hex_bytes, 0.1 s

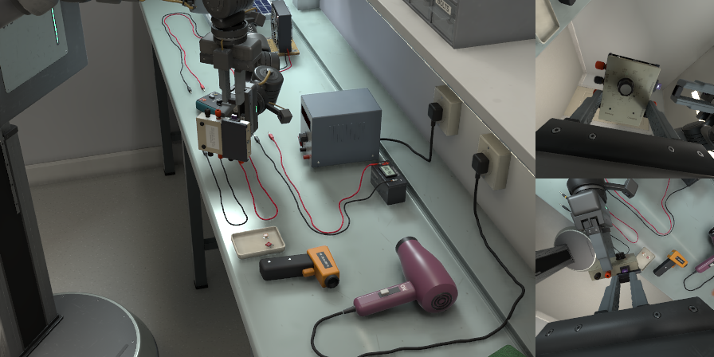R -83 754 1423, 0 100 0, 92 0 -40, 18. L -107 849 1454, -40 0 -92, 0 -100 0, 75. Camera 1051, -1 55 83, 100 2 0

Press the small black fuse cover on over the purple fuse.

8008018488017FE7F9FFF800800800800800800676
